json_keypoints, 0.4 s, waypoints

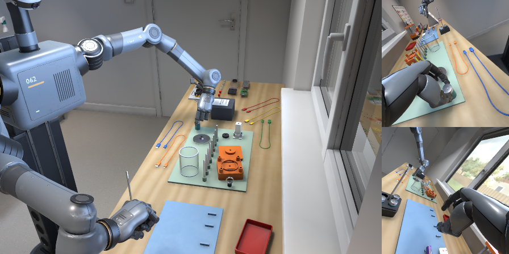R 694 -183 178, 4 49 -87, 8 86 50, 18, tips 17 23 123, 26 70 125, 6 44 75, -13 40 67. L 384 547 56, -21 -9 -97, -48 88 2, 10, tips 17 -28 123, 25 -65 125, 6 -44 67, -13 -41 60. Base. Camera 1133 -595 797, -50 71 -49, 83 56 -3
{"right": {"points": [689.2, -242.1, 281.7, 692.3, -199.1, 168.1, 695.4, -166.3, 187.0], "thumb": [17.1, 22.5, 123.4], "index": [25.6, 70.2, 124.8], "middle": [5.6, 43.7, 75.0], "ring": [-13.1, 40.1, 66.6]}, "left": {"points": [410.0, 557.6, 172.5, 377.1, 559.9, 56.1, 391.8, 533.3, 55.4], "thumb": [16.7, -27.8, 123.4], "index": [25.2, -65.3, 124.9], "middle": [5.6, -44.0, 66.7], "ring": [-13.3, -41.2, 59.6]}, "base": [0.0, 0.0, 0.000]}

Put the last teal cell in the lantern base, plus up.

{"right": {"points": [689.1, -242.2, 281.8, 692.2, -199.2, 168.2, 695.4, -166.5, 187.0], "thumb": [17.1, 22.7, 123.4], "index": [25.6, 70.4, 124.8], "middle": [5.6, 43.7, 75.6], "ring": [-13.1, 40.1, 67.1]}, "left": {"points": [415.1, 532.1, 193.0, 385.2, 534.4, 76.4, 392.2, 515.7, 75.9], "thumb": [18.3, -32.7, 122.4], "index": [25.1, -60.8, 123.9], "middle": [5.6, -44.0, 67.2], "ring": [-13.2, -40.8, 59.6]}, "base": [0.1, 0.0, 0.000]}
